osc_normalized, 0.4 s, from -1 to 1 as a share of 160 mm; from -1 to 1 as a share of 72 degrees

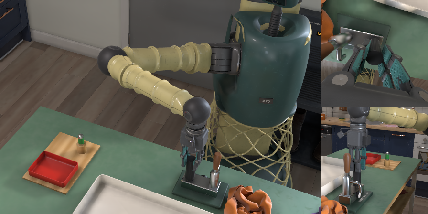R 697 -322 996, 0 0 -100, -38 -93 0, 29. Camera 1940 -402 2323, -75 -2 -66, -6 100 4

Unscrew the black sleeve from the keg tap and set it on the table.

[-0.001, -0.001, 0.001, 0.000, -0.006, 0.588, 1.00]
